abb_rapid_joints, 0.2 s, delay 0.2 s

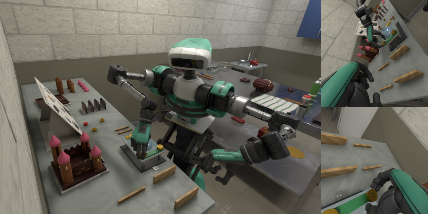R joints 115 26 -103 110 67 -63 68, 492 47 90, 0 -2 -100, 91 41 -1, 36, tips 15 21 124, 24 72 125, 7 72 125, -10 41 66, -21 39 59. L joints 101 82 -79 88 133 -74 -88, 518 366 188, 39 -13 -91, -4 99 -16, 16, tips 17 -26 107, 17 -69 108, 6 -44 74, -10 -40 66, -21 -39 60. Torso joints 207. Base. Camera 987 482 658, -72 -53 -45, -61 79 7
T_ROB_R: MoveAbsJ [114.9,25.8,-102.7,109.5,66.7,-63.3,67.8], vmax, fine, tool0;
T_ROB_R: g_MoveTo 35.9;
T_ROB_R: Set_thumb [15.0,21.4,123.9];
T_ROB_R: Set_index [23.5,72.2,125.1];
T_ROB_R: Set_middle [6.7,72.4,125.1];
T_ROB_R: Set_ring [-10.1,40.7,65.5];
T_ROB_R: Set_little [-21.4,39.1,59.1];
T_ROB_L: MoveAbsJ [101.2,81.5,-78.5,88.4,132.7,-74.2,-87.7], vmax, fine, tool0;
T_ROB_L: g_MoveTo 15.6;
T_ROB_L: Set_thumb [17.0,-25.6,106.6];
T_ROB_L: Set_index [17.0,-68.7,108.0];
T_ROB_L: Set_middle [6.4,-43.7,74.3];
T_ROB_L: Set_ring [-10.0,-39.9,65.8];
T_ROB_L: Set_little [-21.1,-38.8,59.7];
Set_torso [207.5];
Set_base [0.0,0.0,0.0];

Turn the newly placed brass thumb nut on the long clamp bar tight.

T_ROB_R: MoveAbsJ [106.9,31.6,-96.1,101.0,93.7,-50.2,3.0], vmax, fine, tool0;
T_ROB_R: g_MoveTo 36.1;
T_ROB_R: Set_thumb [15.2,21.2,123.9];
T_ROB_R: Set_index [24.0,72.5,125.1];
T_ROB_R: Set_middle [6.8,72.3,125.1];
T_ROB_R: Set_ring [-10.0,40.5,64.8];
T_ROB_R: Set_little [-21.3,39.2,59.4];
T_ROB_L: g_MoveTo 15.5;
T_ROB_L: Set_thumb [16.9,-24.8,106.7];
T_ROB_L: Set_index [16.7,-68.7,107.9];
T_ROB_L: Set_middle [6.4,-43.8,74.4];
T_ROB_L: Set_ring [-10.1,-39.6,65.5];
T_ROB_L: Set_little [-21.4,-39.2,59.1];
Set_base [-0.1,0.0,0.0];
